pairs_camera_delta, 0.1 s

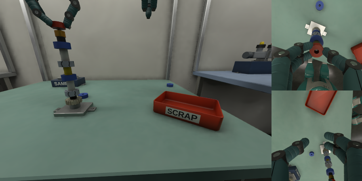R 36 -228 270, 0 95 31, -9 31 -95, 30, tips 0 -24 145, 12 23 147, -12 23 147. L -201 -179 251, 1 95 31, 93 -12 35, 18, tips 0 19 145, 12 -15 146, -12 -16 147. Base. Head -19 18. Camera 164, 0 -95 -31

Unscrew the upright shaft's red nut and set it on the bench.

R: position x=+0 y=+0 z=+0 grip=+1 thumb thumb_x=+0 thumb_y=+0 thumb_z=+0 index index_x=+0 index_y=+1 index_z=+0 middle middle_x=+0 middle_y=+1 middle_z=+0 | L: position x=+1 y=-2 z=-2 rotation rx=-0.5 ry=-25.1 rz=-8.6 grip=-15 thumb thumb_x=+0 thumb_y=-20 thumb_z=-8 index index_x=+0 index_y=+14 index_z=-5 middle middle_x=+0 middle_y=+16 middle_z=-6 | head pan=+0.2 tilt=+0.0
